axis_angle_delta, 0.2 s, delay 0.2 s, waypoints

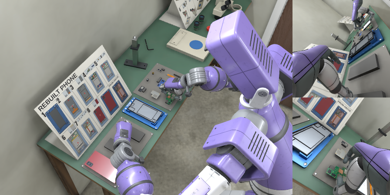R 445 -109 28, 2 0 -100, 100 3 2, 25, tips 16 19 107, 16 75 107, 6 43 74, -10 40 66. L 520 194 58, 47 -27 -84, -31 84 -44, 55, tips 15 1 125, 15 -94 126, 6 -44 74, -10 -40 66. Base. Camera 87 708 1159, 32 -52 -79, -85 -53 0

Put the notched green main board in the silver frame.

right position: 0.3 -0.5 -2.5; rotation: 0.05 -0.02 1.00 1.3; gripper: 2.6; thumb: 0.0 0.0 0.0; index: 0.0 0.0 0.0; middle: 0.0 0.0 0.0; ring: 0.0 0.0 -0.1
left position: 0.0 -0.1 0.0; gripper: 5.5; index: 0.0 0.0 0.0; middle: 0.0 0.0 0.0; ring: 0.0 0.0 0.0
base: -0.1 -0.1 0.1
